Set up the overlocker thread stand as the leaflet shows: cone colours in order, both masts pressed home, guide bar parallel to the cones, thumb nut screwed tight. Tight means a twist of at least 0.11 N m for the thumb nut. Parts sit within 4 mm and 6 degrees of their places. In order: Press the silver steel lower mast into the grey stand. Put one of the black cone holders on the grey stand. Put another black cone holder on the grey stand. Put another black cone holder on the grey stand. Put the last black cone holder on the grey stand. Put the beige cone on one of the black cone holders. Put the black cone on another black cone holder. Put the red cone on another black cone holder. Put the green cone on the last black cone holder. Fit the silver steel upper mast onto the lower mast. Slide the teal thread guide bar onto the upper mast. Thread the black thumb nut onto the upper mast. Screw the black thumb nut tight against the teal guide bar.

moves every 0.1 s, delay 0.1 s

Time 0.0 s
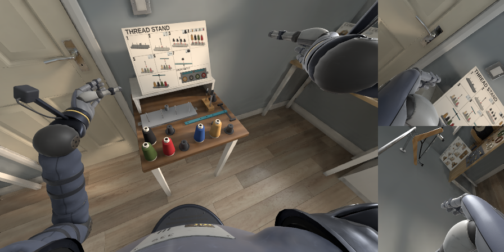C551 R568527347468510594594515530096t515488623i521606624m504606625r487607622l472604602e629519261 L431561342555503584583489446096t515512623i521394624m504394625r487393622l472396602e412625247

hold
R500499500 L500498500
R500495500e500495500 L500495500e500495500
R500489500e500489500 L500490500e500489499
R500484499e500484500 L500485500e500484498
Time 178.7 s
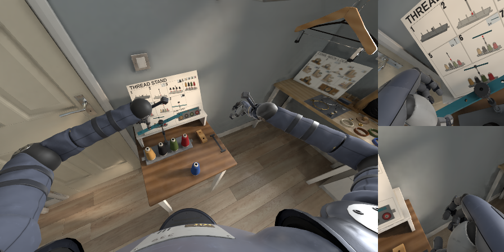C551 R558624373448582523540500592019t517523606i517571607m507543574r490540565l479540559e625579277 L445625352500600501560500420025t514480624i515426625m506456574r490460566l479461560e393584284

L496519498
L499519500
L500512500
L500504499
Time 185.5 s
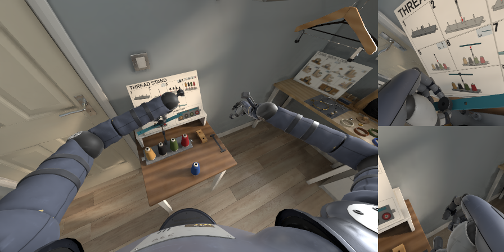C551 R558624373448582523540500592019t517523606i517571607m507543574r490540565l479540559e625579277 L461629362500600500584500446012t515472624i516433625m506457573r490460565l479461558e419587298

L500500500500502500500t503477492i504525491r500500497
L500500500500511500500i504523491m500500497r500500497
L500500500500521500500t502476492i503524491m500500497r500500497l501499498
L500500500500532500500m500500497r500500497l501499498
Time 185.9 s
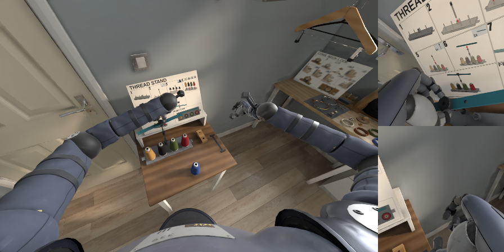C551 R558624373447582523540500592019t517523606i517571607m507543574r490540565l479540559e625579277 L461629362500600500578500437010t517471624i517435625m506456570r490460562l479460557e418586298

L500500500500540499500m500500497l500500498e464492486
L500500500500543499500t498477492m500500497r500500497l500500498
L500500500500544499500
L501500500500544499500t492478492m500500497r500499497l500499498
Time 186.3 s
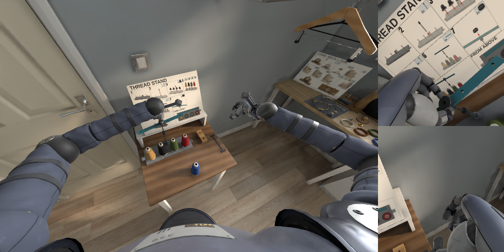C551 R558624373448582523540500592019t517523606i517571607m507543574r490540565l479540559e625579277 L461630362500600499532500405010t523470624i515435625m507456566r490460559l479459554e405584293

L502500500500541499500e475488487
L500499500501526500500t490479492i505525490m500499498l500499498
L497499500501510500500r499499499
hold
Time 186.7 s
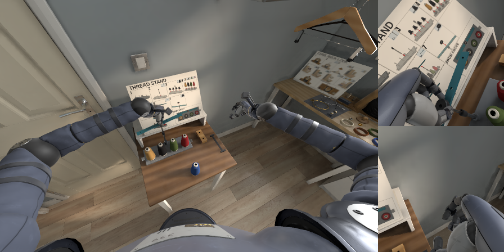C551 R558624373447582523540500592019t517523606i517571607m507543574r490540565l479540559e624579277 L462630362500600500485500401005t520467623i517438624m507456564r490459557l478458552e394580287

Lt495480493i500519493m500499499r499499499
R498499500 L492499502t501481493i499515494r500499499
hold
L498500500500500500500t502483493i503515493 B500500500
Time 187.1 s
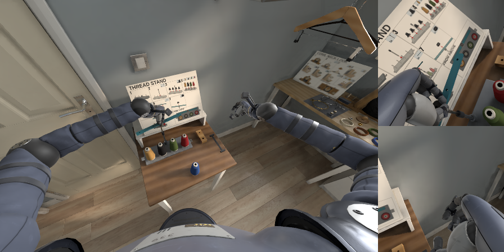C551 R558624373447582523540500592019t517523606i517571607m507543574r490540565l479540559e624579277 L463630362501600500483500401000t517460621i517447622m507455563r490458556l478458551e394580287

Li503515494
Lt500486494
Li501515493
Lt499484494i498515493
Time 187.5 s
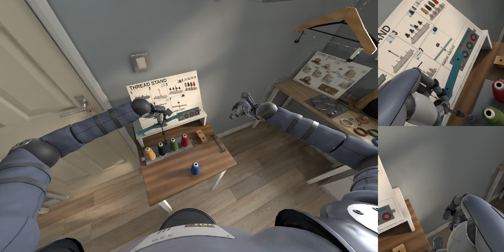C551 R558624373448582523540500592019t517523606i517571607m507543574r490540565l479540559e625579277 L464630361501600500482501402000t520458621i522449623m507455562r490457556l478458551e395581287

Li499516492
Lt500484493
L494501501
L498500500500500500500
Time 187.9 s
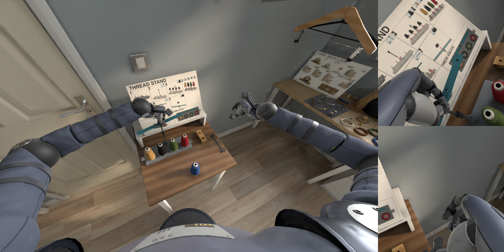C551 R558624373447582523540500592019t517523606i517571607m507543574r490540565l479540559e624579277 L464629361501600500482500402000t518457622i517448623m507455562r490457556l478458551e394581287

L499500500t500485492i503516492
Lt500486492i503515492
hold
L499500500500500500500t500487493i503514493
Li503513494
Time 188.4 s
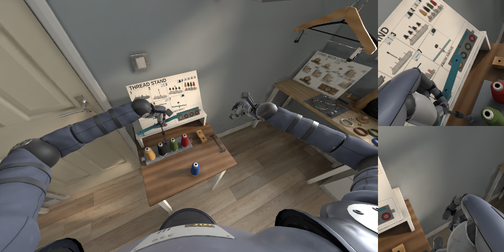C551 R558624373447582523540500592019t517523606i517571607m507543574r490540565l479540559e625579277 L465629361502600500481501402000t517458621i517448622m507455562r490457556l478458551e395581287

Lt501488493
L499500500i501512493
hold
Lt500489493i498510494
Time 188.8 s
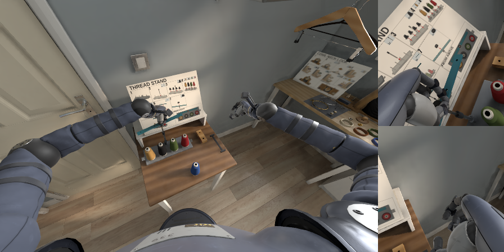C551 R558624373448582523540500592019t517523606i517571607m507543574r490540565l479540559e625579277 L465630361502600500481501402000t518458620i524450622m507455562r490457556l478458551e395581287

Lt499489494i495508496
Lt499496497i495503499m500501502r500500501l501501501
Lt498512502i495489503m500502507r500501504l501502503
Lt498524503i496475505m500501507r500502508l501503506
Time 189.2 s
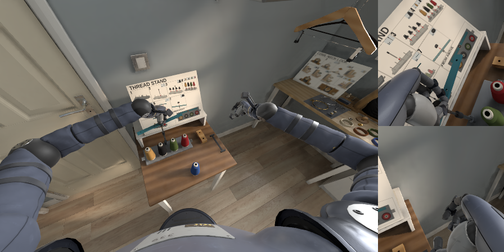C551 R558624373448582523540500592019t517523606i517571607m507543574r490540565l479540559e625579277 L465630361502600500481501402000t517458619i521448622m507455564r490458556l478459552e395581287

Lt498524503i496473504m500502508r500501505l501502506
Lt499517503i497483502m499500506l500501505
Lt499507502i498495500r500500502
Lt500501501i499501499m500499502
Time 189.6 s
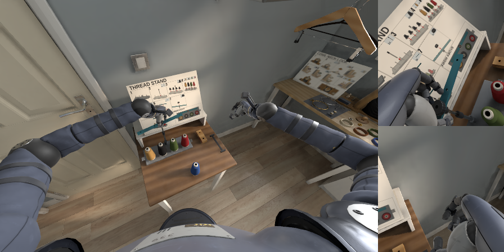C551 R558624373448582523540500592019t517523606i517571607m507543574r490540565l479540559e625579277 L465629361502600500481501402028t515483623i516422627m506457573r490459562l479461558e395581287

Lt500498501i499503499r500500502
Lr500500502
Lt500498501
Lt500498500i500501500
Li500501500
L499499500t500501500i500500499
L493492501500497501500t500501500
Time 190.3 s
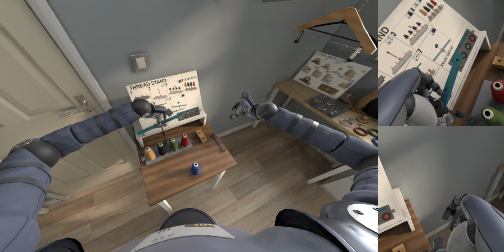C551 R558624373448582523540500592019t517523606i517571607m507543574r490540565l479540559e625579277 L465630361502600500481501402025t515481624i515425626m506456574r490459566l479461559e395581287

L486483502499495502500
L484484500499492501500t500499500i500501500
L485491496500489500500i500501500
L485497493500485500500
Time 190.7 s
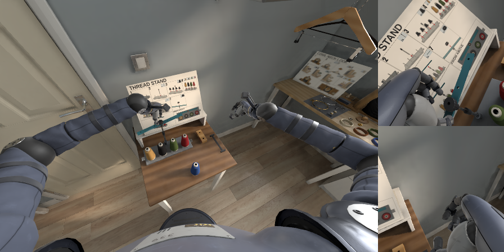C551 R558624373447582523540500592019t517523606i517571607m507543574r490540565l479540559e625579277 L459624361500600500490500400025t515481624i515426625m506456574r490459566l479461559e393578287

L483498491500483501500
L482499491500482501500
L482500490500482501500
L482500490500482500500e495499496
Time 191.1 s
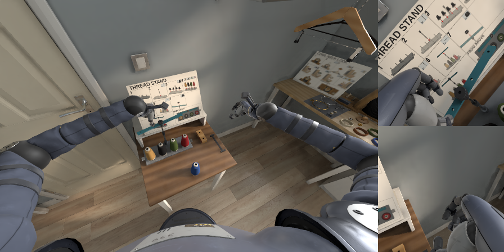C551 R558624373447582523540500592019t517523606i517571607m507543574r490540565l479540559e625579277 L452623358500600500515500401025t515481624i515426625m506456574r490459566l479461559e391579284

L481500490500482500500
L481500490500482501500
L482500490499482501500
L485501492499483501500
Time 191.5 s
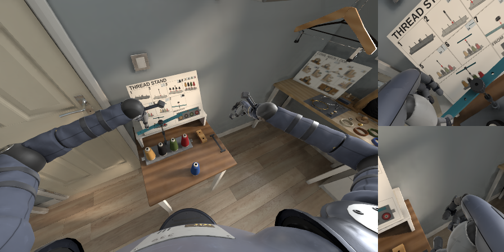C551 R558624373448582523540500592019t517523606i517571607m507543574r490540565l479540559e625579277 L444623353499600500541500409025t515481624i515426625m506456574r490459566l479461559e389579282

L488504493500485501500
L491509495500490500500
L493514496500495500500
L495518498
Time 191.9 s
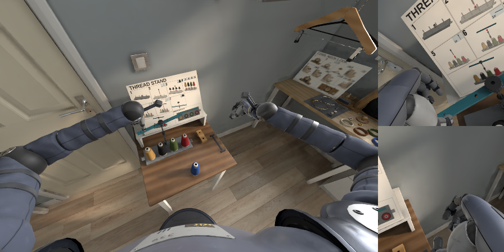C551 R558624373448582523540500592019t517523606i517571607m507543574r490540565l479540559e625579277 L439626351499600500557500418025t515481624i515426625m506456574r490459566l479461559e389581281

L498519499
L500513500
hold
hold
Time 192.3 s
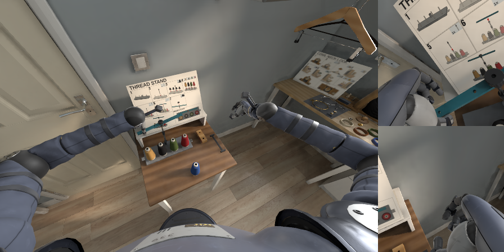C551 R558624373448582523540500592019t517523606i517571607m507543574r490540565l479540559e625579277 L438632350499600500558500418025t515481624i515426625m506456574r490459566l479461559e389584280

L500500499
hold
hold
Lt500494500i500506500
Lt500499500i500501500
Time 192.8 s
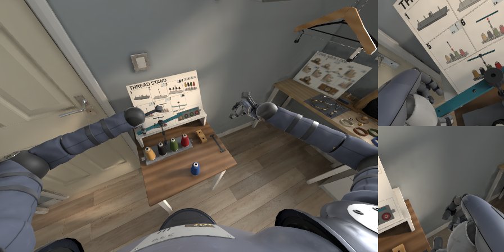C551 R558624373448582523540500592019t517523606i517571607m507543574r490540565l479540559e625579277 L438632350499600500558500418025t515481624i515426625m506456574r490459566l479461559e389584280

Lt501492499i501508499m500500498r500500499l500500499
Lt500497500i500504500m499500500r500500501l500500501
hold
Lt500503501i499502501m500500501
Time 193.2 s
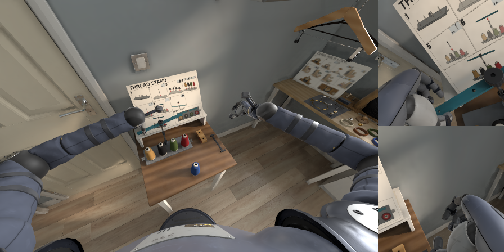C551 R558624373448582523540500592019t517523606i517571607m507543574r490540565l479540559e625579277 L438632350499600500558500418016t515476624i516432625m506456573r490459565l478461559e389584280

Lt500498500i500502500l501500500
Lt501488497i501511497m500500498r500500498l501499498
Lt502475493i503521493m500500497r500500497l501500497
Lt502474492i503522492m500500497
Lt502477493m500500497r500500497l500500497
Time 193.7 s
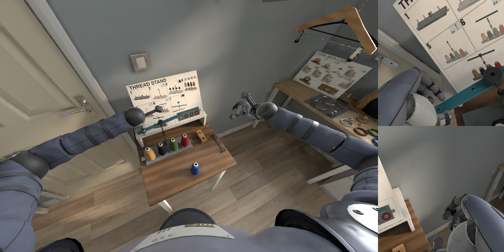C551 R558624373448582523540500592019t517523606i517571607m507543574r490540565l479540559e625579277 L438633350499600500557500418007t515471623i516442623m506457572r490459565l479461558e389584280

Lm500500497r500500497l501500497
L500499502500501500500t502480494i502513495m500500497
L504500502500503500500t502485495i502508497m500500497r500500497l500499498
L506501503500505499500t502490497i501504499m500500497l500500498
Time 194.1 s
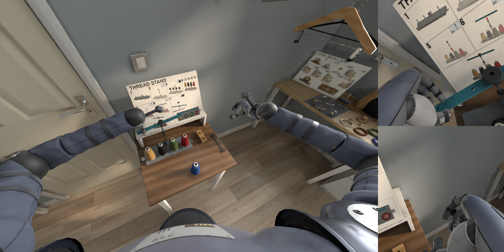C551 R558624373447582523540500592019t517523606i517571607m507543574r490540565l479540559e625579277 L439632350499600499557500418006t515470624i516443623m506457569r490459561l479461555e389584280

L506501505500508499500t501494498i500501500m500500497r500500497l500500498e499496501
L504501507500509499500t502497499i500499500m500500497r500499497l500499498e497494500
L501500508501508499500t503499500i499498500m500499498r499499499l500499499
L499500507501507500500i500497501m500499501r499499500l500499500
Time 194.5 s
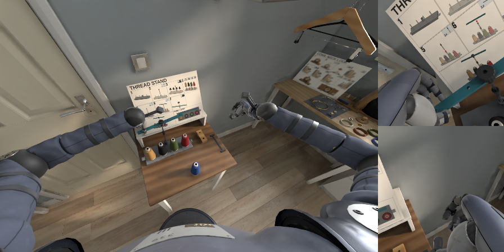C551 R558624373448582523540500592019t517523606i517571607m507543574r490540565l479540559e625579277 L441633351500600499549499413007t513471623i516441624m506456565r491459558l479460553e389583280

Lt502498501i499495502m500500508r500501507l500501506
Lm500501506
Lt502494500
Lt502493499m500500502r500500502
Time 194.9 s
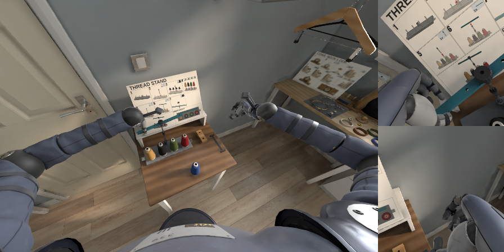C551 R558624373448582523540500592019t517523606i517571607m507543574r490540565l479540559e625579277 L440633353499600500543500410015t514476625i515436625m507457570r490460563l478461557e388583280

Lt503492499m500500502r500500502l500500502
L500500500t503491499m500500502
Lt503490498m500500502
Lt503490498m500500502
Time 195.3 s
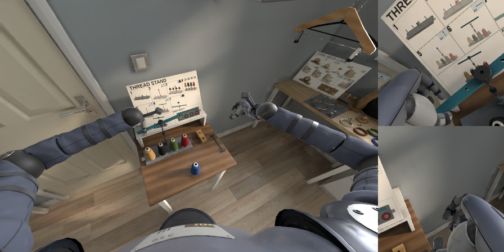C551 R558624373447582523540500592019t517523606i517571607m507543574r490540565l479540559e625579277 L440633352499600500543500410013t514474625i515436626m507457572r490460566l478461559e387583279

hold
hold
L499500503t503494498i500496500
L499499504t503503498i500489500
L499498505500499499500t502504498
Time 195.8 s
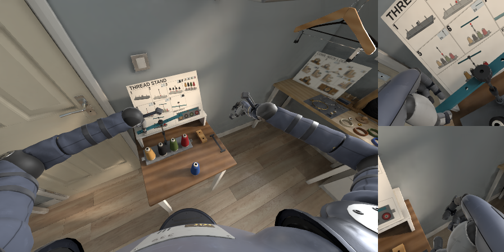C551 R558624373447582523540500592019t517523606i517571607m507543574r490540565l479540559e625579277 L440633352499600500543500410014t515474625i515434626m507457574r490460566l478461560e387583279

L500495504t502504499
L501488502t501502499
L502480501501499500500
L505481502500496500500t499501501
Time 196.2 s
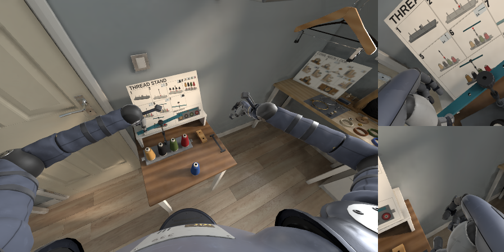C551 R558624373448582523540500592019t517523606i517571607m507543574r490540565l479540559e625579277 L440629353500600500544500410024t517480623i515425626m507457574r490460566l478461560e388582279

L510486504500493500500t498502501
L515492508500488500500
L520497511500484500500
L523499511500483500500
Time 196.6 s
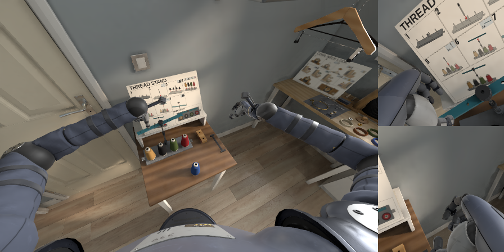C551 R558624373448582523540500592019t517523606i517571607m507543574r490540565l479540559e625579277 L445624356501600500556500417026t515482624i515425626m507457574r490460566l478461560e392581285

L524499511500482501500
L524499511500482501500e538500523
L523500511500483500500
L519502509500485500500
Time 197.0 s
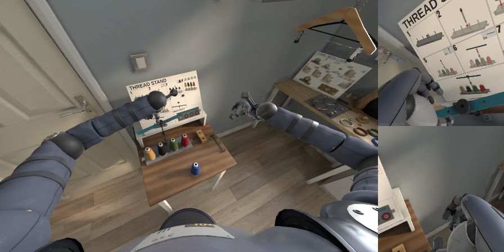C551 R558624373448582523540500592019t517523606i517571607m507543574r490540565l479540559e625579277 L455624361500600500576500434026t515482624i515425626m507457574r490460566l478461560e407583295

L515506506500488500500
L508511504500493500500
L503515501
L500511500
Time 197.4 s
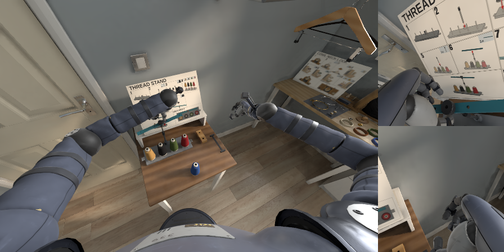C551 R558624373448582523540500592019t517523606i517571607m507543574r490540565l479540559e625579277 L460627363500600500584500446026t515482624i515425626m507457574r490460566l478461560e418584299

hold
L500500500
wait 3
L500500499t500498500i500503499
L500501498t501490499i501511498m500500499r500500498l501500498
